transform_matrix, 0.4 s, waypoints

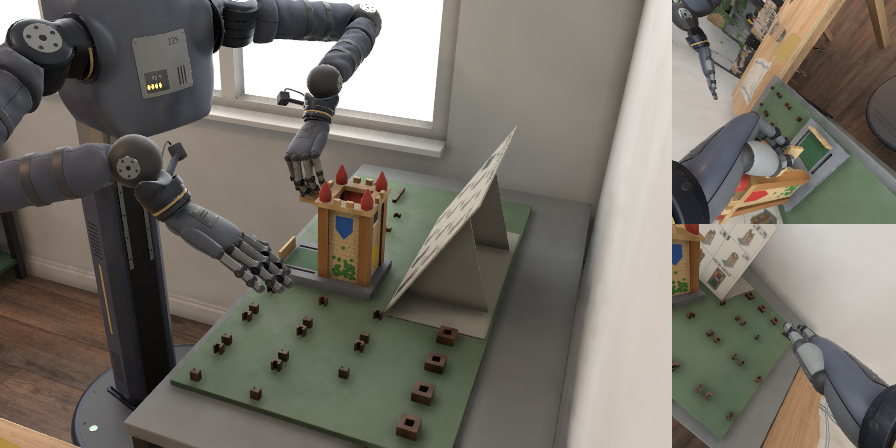R 541 -240 215, 0 1 -100, 86 50 1, 29, tips 56 104 74, 27 143 97, 4 154 102, -17 145 98, -40 123 86. L 360 150 173, 21 3 -98, -15 99 0, 1, tips 15 -39 125, 21 -56 127, 4 -54 125, -12 -50 122, -28 -49 109. Base. Camera 1214 -785 784, -56 68 -48, 76 65 2
right matrix: -0.504 0.864 0.004 0.541 0.864 0.504 0.005 -0.240 0.002 0.006 -1.000 0.215; gripper: 0.029; thumb: 0.056 0.104 0.074; index: 0.027 0.143 0.097; middle: 0.004 0.154 0.102; ring: -0.017 0.145 0.098; little: -0.040 0.123 0.086
left matrix: -0.967 -0.150 0.205 0.360 -0.146 0.989 0.034 0.150 -0.208 0.003 -0.978 0.173; gripper: 0.001; thumb: 0.015 -0.039 0.125; index: 0.021 -0.056 0.127; middle: 0.004 -0.054 0.125; ring: -0.012 -0.050 0.122; little: -0.028 -0.049 0.109
base: 0.000 0.000 0.000

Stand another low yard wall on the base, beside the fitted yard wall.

right matrix: -0.504 0.864 0.004 0.541 0.864 0.504 0.005 -0.240 0.003 0.006 -1.000 0.215; gripper: 0.030; middle: 0.004 0.153 0.102; ring: -0.017 0.144 0.098; little: -0.040 0.122 0.086
left matrix: -0.967 -0.150 0.205 0.360 -0.146 0.989 0.033 0.150 -0.208 0.002 -0.978 0.105; gripper: 0.000; thumb: 0.015 -0.056 0.119; index: 0.020 -0.044 0.122; middle: 0.005 -0.053 0.125; ring: -0.012 -0.046 0.120
